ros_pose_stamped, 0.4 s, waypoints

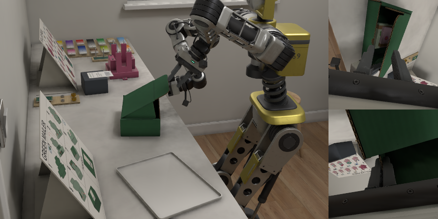R 449 -118 97, 96 -7 -26, 10 99 7, 2. L 364 21 195, 59 -3 -80, 80 -4 59, 34. Base. Camera 553 1552 792, -9 -90 -42, -100 9 1
right_pose: {position: {x: 0.4488, y: -0.1184, z: 0.0966}, orientation: {x: 0.061, y: 0.792, z: 0.000, w: 0.608}}
right_gripper: {position: 0.0024}
left_pose: {position: {x: 0.3638, y: 0.0213, z: 0.1950}, orientation: {x: 0.687, y: 0.656, z: 0.216, w: 0.225}}
left_gripper: {position: 0.0344}
base: {forward: 0.0000, left: 0.0000, turn_left: 0.000}

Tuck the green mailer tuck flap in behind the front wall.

right_pose: {position: {x: 0.4489, y: -0.1184, z: 0.0962}, orientation: {x: 0.062, y: 0.792, z: 0.001, w: 0.608}}
right_gripper: {position: 0.0004}
left_pose: {position: {x: 0.3716, y: 0.0215, z: 0.1882}, orientation: {x: 0.686, y: 0.651, z: 0.223, w: 0.235}}
left_gripper: {position: 0.0349}
